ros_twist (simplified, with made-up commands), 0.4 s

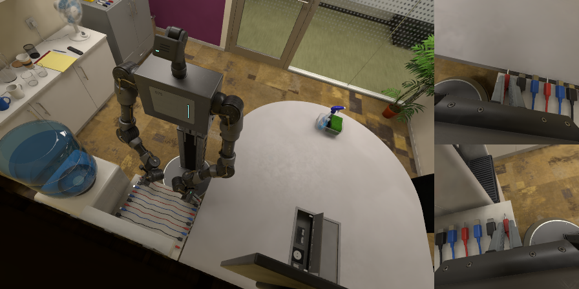R 323 -186 769, 0 -61 -79, -100 0 0, 11. L 327 215 770, 0 62 -79, 100 0 0, 11. Base. Camera 702 331 2128, -52 -8 -85, -33 94 11

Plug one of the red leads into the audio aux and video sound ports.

right_twist: {linear: {x: -0.001, y: 0.010, z: 0.063}, angular: {x: 0.17, y: -0.04, z: 0.38}}
right_gripper: {position: 0.000}
left_twist: {linear: {x: -0.002, y: -0.009, z: 0.062}, angular: {x: -0.14, y: 0.00, z: -0.33}}
left_gripper: {position: 0.000}
cmd_vel: {linear: {x: 0.000, y: 0.000}, angular: {z: 0.000}}
